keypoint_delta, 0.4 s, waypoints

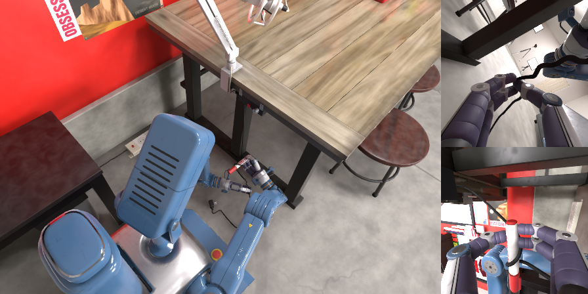R 152 1116 744, -61 -28 74, -15 96 24, 11, tips 0 -17 131, 12 11 130, -12 10 130. L 184 1303 670, 96 -3 -28, -17 -86 -48, 0, tips 0 8 145, 12 -5 147, -12 0 146. Camera 1491, 3 81 58, 100 -3 0

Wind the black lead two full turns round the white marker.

R506522520526498515533476514t500524483i500482489m500483490 L511496422503464535506474533t500463471i500531479m500528480
